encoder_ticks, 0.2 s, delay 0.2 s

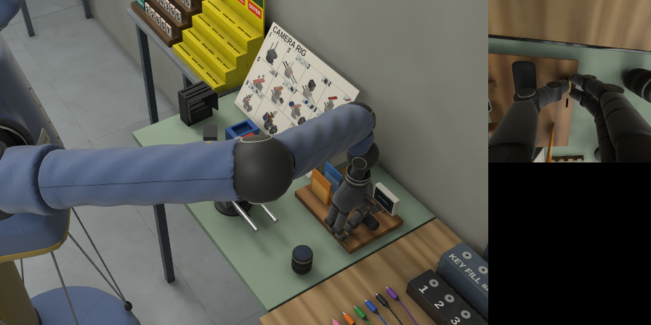R joints 108 25 -126 83 -68 21 -56, 869 -211 46, -7 -4 -100, -92 -38 8, 0, tips 0 -12 176, 15 10 178, -15 10 178. Torso joints 628. Base. Camera 406 -1204 1342, 14 70 -70, 98 -20 -1
3273,2333,614,2997,1277,2283,1410,0,0,-12,176,15,10,178,-15,10,178,628,0,0,2048

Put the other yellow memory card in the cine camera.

3309,2337,618,3030,1263,2297,1357,0,0,-4,173,15,2,175,-15,5,176,628,0,0,2048
